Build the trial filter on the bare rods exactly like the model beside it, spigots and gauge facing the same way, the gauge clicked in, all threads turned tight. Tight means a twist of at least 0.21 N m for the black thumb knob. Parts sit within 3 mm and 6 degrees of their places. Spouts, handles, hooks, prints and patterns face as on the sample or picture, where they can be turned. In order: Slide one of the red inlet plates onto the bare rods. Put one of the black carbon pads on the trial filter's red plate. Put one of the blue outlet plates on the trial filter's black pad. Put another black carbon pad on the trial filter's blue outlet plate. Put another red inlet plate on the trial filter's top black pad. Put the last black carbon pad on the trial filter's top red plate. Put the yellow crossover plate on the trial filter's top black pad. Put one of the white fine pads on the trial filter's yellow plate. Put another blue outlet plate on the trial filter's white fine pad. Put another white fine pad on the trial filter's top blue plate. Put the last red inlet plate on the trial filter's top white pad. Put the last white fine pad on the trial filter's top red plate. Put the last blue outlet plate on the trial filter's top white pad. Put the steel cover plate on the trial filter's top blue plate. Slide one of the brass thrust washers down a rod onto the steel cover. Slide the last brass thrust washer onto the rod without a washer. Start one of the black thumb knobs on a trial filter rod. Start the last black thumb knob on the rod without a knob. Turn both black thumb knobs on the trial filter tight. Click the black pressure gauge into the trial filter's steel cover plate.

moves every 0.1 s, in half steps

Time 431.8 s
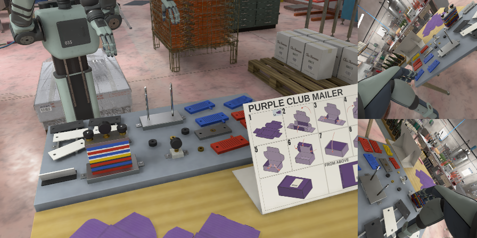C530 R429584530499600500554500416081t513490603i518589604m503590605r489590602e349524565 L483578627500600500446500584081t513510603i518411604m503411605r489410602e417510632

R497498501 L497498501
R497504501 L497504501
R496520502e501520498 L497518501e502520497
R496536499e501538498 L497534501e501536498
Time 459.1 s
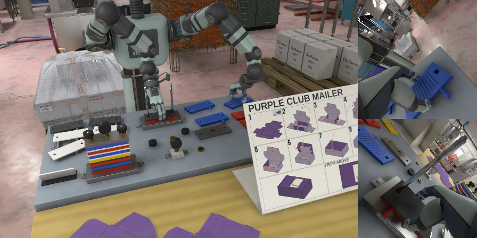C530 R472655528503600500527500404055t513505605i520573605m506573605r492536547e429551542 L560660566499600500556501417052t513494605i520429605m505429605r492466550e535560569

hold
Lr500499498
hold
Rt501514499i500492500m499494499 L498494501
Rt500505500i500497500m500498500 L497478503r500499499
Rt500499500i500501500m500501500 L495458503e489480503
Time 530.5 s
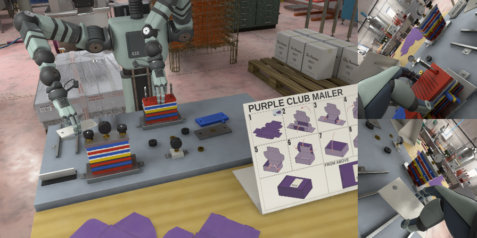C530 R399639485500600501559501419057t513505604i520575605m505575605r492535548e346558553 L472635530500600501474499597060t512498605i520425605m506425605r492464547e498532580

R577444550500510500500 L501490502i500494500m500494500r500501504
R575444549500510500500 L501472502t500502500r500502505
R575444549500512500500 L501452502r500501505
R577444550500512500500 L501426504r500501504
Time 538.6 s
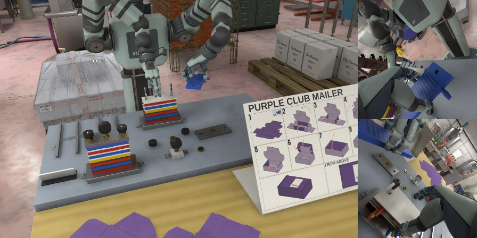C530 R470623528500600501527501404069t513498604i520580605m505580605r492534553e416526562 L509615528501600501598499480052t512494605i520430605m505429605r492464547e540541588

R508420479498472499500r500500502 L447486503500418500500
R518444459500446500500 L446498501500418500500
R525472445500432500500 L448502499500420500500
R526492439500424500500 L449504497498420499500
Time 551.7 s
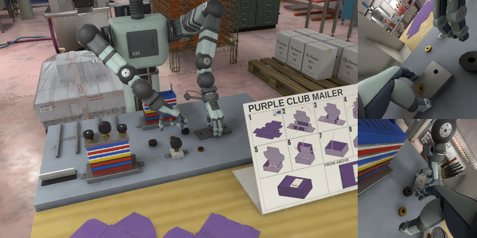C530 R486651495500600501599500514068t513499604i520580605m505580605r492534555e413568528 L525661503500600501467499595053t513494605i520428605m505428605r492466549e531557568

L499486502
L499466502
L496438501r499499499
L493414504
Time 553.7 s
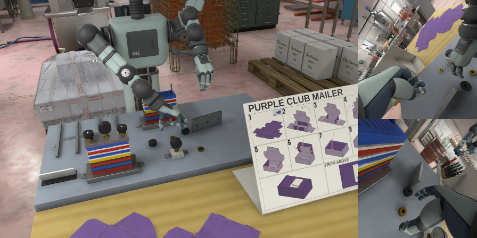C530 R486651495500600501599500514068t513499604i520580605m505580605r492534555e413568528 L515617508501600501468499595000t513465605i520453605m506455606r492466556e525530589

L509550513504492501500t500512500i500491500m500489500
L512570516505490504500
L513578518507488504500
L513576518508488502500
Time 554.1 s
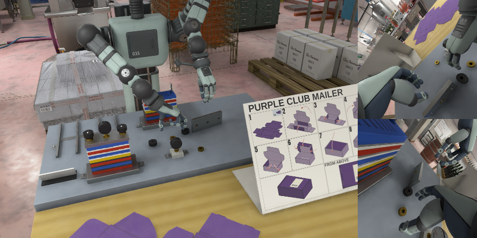C530 R486651495500600501599500514068t513499604i520580605m505580605r492534555e413568528 L518631511498600505461494592019t512476605i520445605m506445606r492466556e527536583

L511566518506490502500
L509546513504494501500
L504528509502496501500
hold
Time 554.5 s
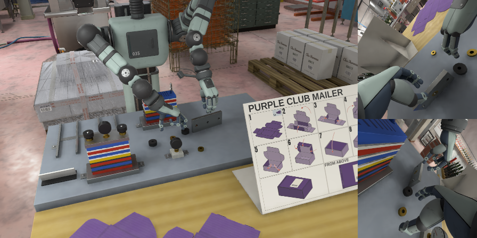C530 R486651495499600501599500514068t513499604i520580605m505580605r492534555e413568528 L520642514497600509456491590020t513477605i520444605m506444606r492466556e528541578

L499500502
L499498502
hold
hold
L500510500
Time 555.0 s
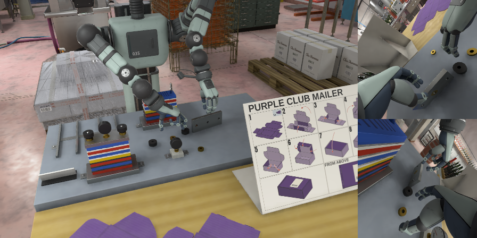C530 R486651495500600501599500514068t513499604i520580605m505580605r492534555e413568528 L520642514497600509456491589020t513477605i520444605m506444606r492466556e528541578

L500520500
L498526499
L498526499
L499522502
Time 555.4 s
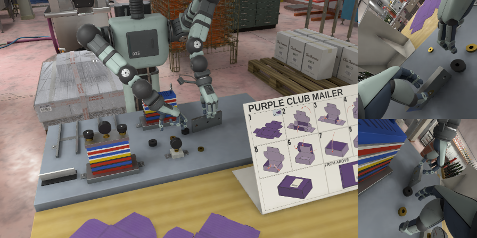C530 R486651495500600501599500514068t513499604i520580605m505580605r492534555e413568528 L520648514497600509456491589020t513477605i520444605m506444606r492466556e528544575

L499514502
L502508499505500504500
L504504493511500505500
L505500489513500506500
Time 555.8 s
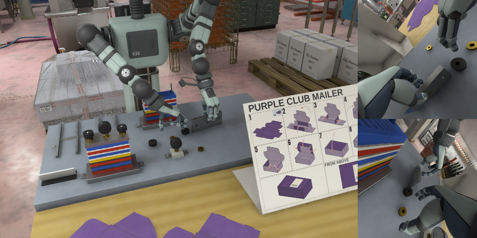C530 R486651495500600501599500514068t513499604i520580605m505580605r492534555e413568528 L521650513494599514457485589021t512478605i520444605m506444606r492466556e528546574

L506500487514500508500
L506502487516500509500
L506502487516500509500
L506502487516500509500
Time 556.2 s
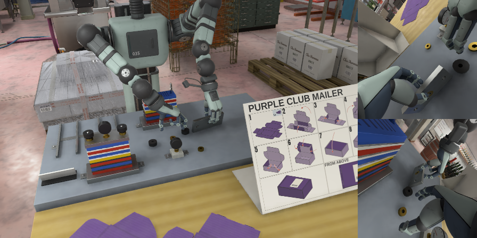C530 R486651495500600501599500514068t513499604i520580605m505580605r492534555e413568528 L522651510488596526458471586021t512478605i520444605m506444606r492466556e528549571

L508504488516500509500t500499500
L507506490517500507500
L505506491515500506500
L503502490513500506500i500502500m499502499
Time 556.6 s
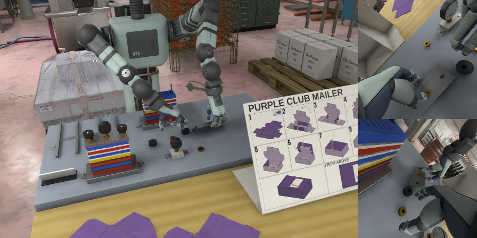C530 R486651495499600501599500514068t513499604i520580605m505580605r492534555e413568528 L523653507482591538460458581022t513477605i520443606m506443606r492466556e527554568

L502500492509500505500i500503500
L501498496505500504500
Lm500503498
Li500503499
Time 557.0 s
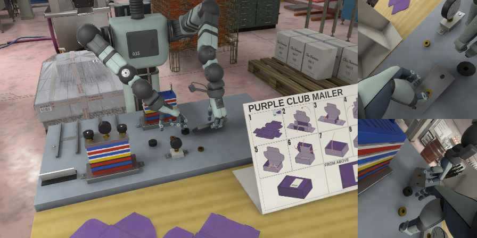C530 R486651495499600501599500514068t513499604i520580605m505580605r492534555e413568528 L524653506480589542461454580021t513477605i520443606m505443606r492466556e526557566

L499496504i500503499m500503498
Lt500501500i500502499m500502499
L499500502504500501500t500505500i500498499m500498499
L499502502509500505500t500508500i500493499m500493499
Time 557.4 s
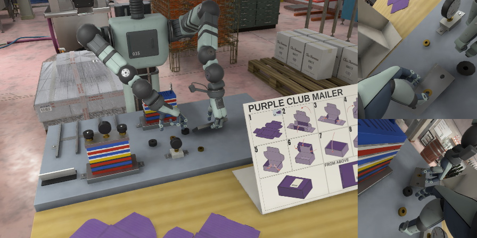C530 R486651495500600501599500514068t513499604i520580605m505580605r492534555e413568528 L524654506479588544461452579025t512479605i520442605m505441605r492466556e526558566

L499502502511500505500t500511500i499488499m500489499
L499500502509500505500t500511500i499486499m500486499
L499500502507500504500t500512500i499485499m500485499
L499500502507500504500t500512500i499485499m500485498
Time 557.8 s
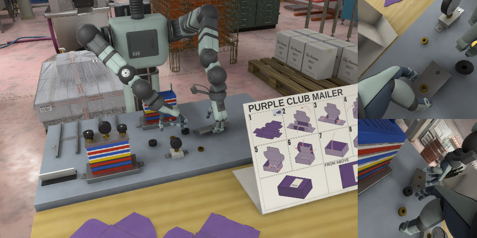C530 R486651495499600501599500514068t513499604i520580605m505580605r492534555e413568528 L524655507476583550464444575057t512493605i520422604m505423604r492466556e525561564

L499498502507500504500t500511500i499486499m500485498
L499498502505500504500i499491499
L499500502i500497500
L499500504502500501500i500502501m500499500
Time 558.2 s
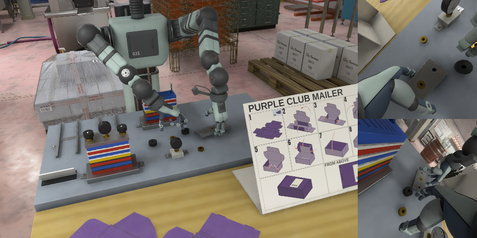C530 R486651495500600501599500514068t513499604i520580605m505580605r492534555e413568528 L524655507474581553465441573079t512502605i519410603m505411603r492466556e524563562

L496500505i500504501m500502501
L496502505i500506502m500504502
L496502507i501508502m500506502
Li501509502m500507501
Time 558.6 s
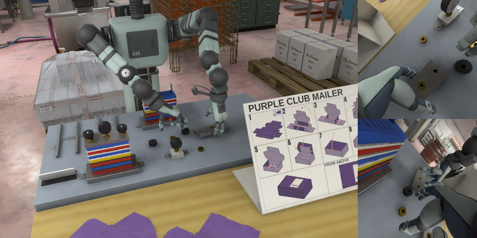C530 R486651495500600501599500514068t513499604i520580605m505580605r492534555e413568528 L523655507474580553465441572075t512502605i520414604m505414605r492466556e524563562

L498498506i501509502m500507501
L500496500i500508502m500506501
L504494495i500507501
L504492493m500504500
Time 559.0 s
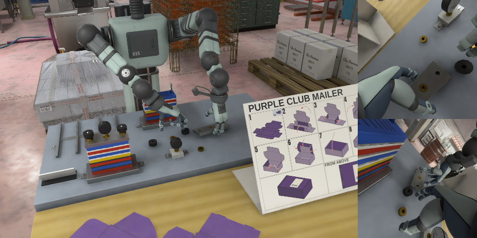C530 R486651495499600501599500514068t513499604i520580605m505580605r492534555e413568528 L524655506474580554465440572069t512502605i520420606m505420606r492466556e524564562

L504492493
L505494491
L505494491i500502500m499500500
L502494492497500497500i500501500
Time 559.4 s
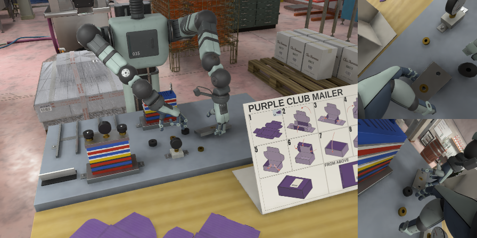C530 R486651495499600501599500514068t513499604i520580605m505580605r492534555e413568528 L525655504474580554465440572068t512502605i520421606m505421606r492466556e523566561

L501492498491500495500
L499490504483500493500i500501500m500500499
L497488510476500489500i500501500m500500499
L494486513470500483500m500500499
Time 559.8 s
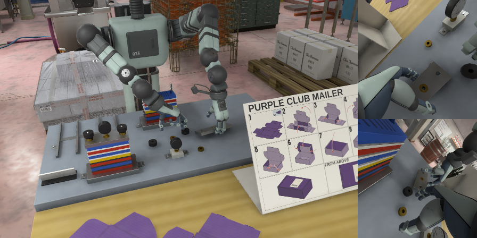C530 R486651495499600501599500514068t513499604i520580605m505580605r492534555e413568528 L525654504480588542461453580069t512502605i520420605m505420605r492466556e525560564

L492486512466500482500i500501500
L492488512465500484500
L492490512467500484500e513476520
L494492513470500483500i500499500e508484515
